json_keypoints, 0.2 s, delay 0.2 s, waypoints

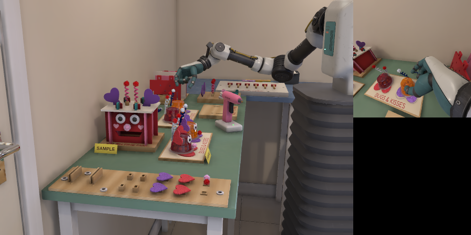R 559 -367 130, 19 69 -69, 98 -17 10, 26, tips 15 18 125, 15 75 125, 6 44 74, -10 40 66, -22 39 60. Base. Camera 550 1283 434, 2 -96 -27, -100 -2 0
{"arm": {"points": [535.9, -450.7, 213.1, 536.1, -363.5, 127.4, 581.6, -371.3, 132.1], "thumb": [15.2, 17.8, 124.5], "index": [15.3, 74.7, 125.4], "middle": [6.2, 43.7, 74.1], "ring": [-10.1, 39.9, 66.1], "little": [-21.7, 38.8, 59.8]}, "base": [0.0, 0.0, 0.000]}

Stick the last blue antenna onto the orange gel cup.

{"arm": {"points": [628.8, -454.4, 148.5, 639.4, -390.2, 46.3, 671.2, -403.0, 47.3], "thumb": [15.0, 26.1, 124.4], "index": [15.4, 66.1, 125.4], "middle": [5.7, 44.0, 73.9], "ring": [-9.5, 40.0, 66.3], "little": [-21.5, 38.8, 59.7]}, "base": [-0.1, 0.2, 0.000]}
